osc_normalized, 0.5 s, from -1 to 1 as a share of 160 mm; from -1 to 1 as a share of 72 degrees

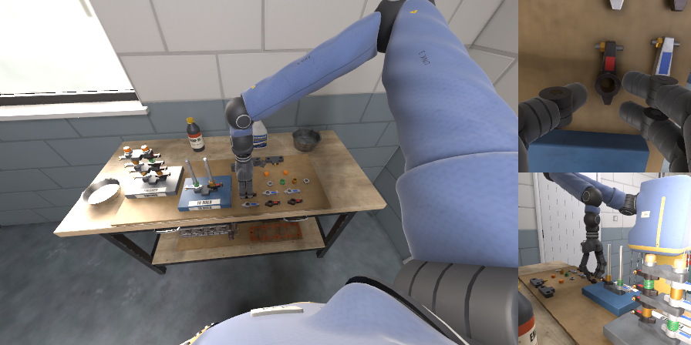R 612 -94 59, 0 1 -100, -99 15 0, 29, tips 0 -27 177, 15 25 178, -15 25 179. Base. Head -15 45. Camera 135 -26 655, 67 -18 -72, -26 -97 0

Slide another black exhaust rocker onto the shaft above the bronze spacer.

[-0.002, -0.004, -0.122, 0.000, 0.001, -0.018, 0.62, 0.000, 0.000, 0.000, 0.000, 0.000, 0.000, 0.000, 0.000, 0.000, 0.000, 0.000, 0.000, 0.000, 0.000]
